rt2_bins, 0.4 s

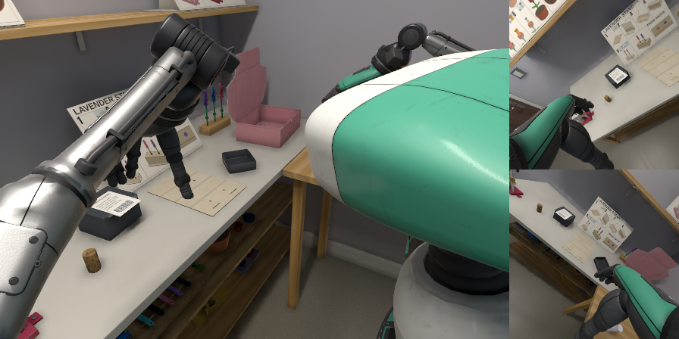R 327 -474 271, 0 0 -100, 100 0 0, 96, tips 15 -12 123, 21 106 124, 4 106 125, -13 107 122, -28 104 102. L 509 -4 303, 0 0 -100, -100 0 0, 96, tips 15 12 123, 21 -106 124, 4 -106 125, -13 -107 122, -28 -104 102. Base. Camera 179 297 556, 41 -77 -49, -89 -46 -2

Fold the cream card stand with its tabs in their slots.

0 128 128 128 128 128 128 0 128 128 128 128 128 128 128 128 128 128 128 128 128 128 128 128 128 128 128 128 128 0 128 128 128 128 128 128 128 128 128 128 128 128 128 128 128 172 50 128
